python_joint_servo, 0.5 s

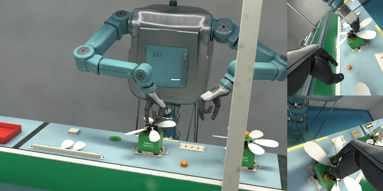R joints 69 22 -89 106 72 -69 -30, 342 -13 128, 14 -25 -96, -36 89 -28, 5, tips 15 32 124, 16 62 125, 7 43 74. L joints 35 63 -38 119 80 -62 -21, 407 232 203, 1 0 -100, -47 88 0, 16, tips 15 -25 124, 16 -68 125, 7 -44 74. Torso joints 349. Base. Camera 2046 339 810, -93 -21 -31, -24 97 5
right.servo_j([1.200, 0.381, -1.554, 1.851, 1.259, -1.210, -0.530])
right.gripper.move(0.005)
right.move_thumb(0.015, 0.032, 0.124)
right.move_index(0.016, 0.062, 0.125)
right.move_middle(0.007, 0.043, 0.074)
left.servo_j([0.610, 1.100, -0.656, 2.084, 1.390, -1.079, -0.373])
left.gripper.move(0.016)
left.move_thumb(0.015, -0.025, 0.124)
left.move_index(0.016, -0.068, 0.125)
left.move_middle(0.007, -0.044, 0.074)
torso.move(0.349)
base.move(0.000, 0.000, 0.000)

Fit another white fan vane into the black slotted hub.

right.servo_j([1.246, 0.433, -1.509, 1.902, 1.324, -1.255, -0.543])
right.move_index(0.016, 0.061, 0.125)
right.move_middle(0.007, 0.044, 0.074)
left.servo_j([0.610, 1.099, -0.656, 2.084, 1.389, -1.080, -0.372])
left.gripper.move(0.015)
left.move_index(0.015, -0.068, 0.125)
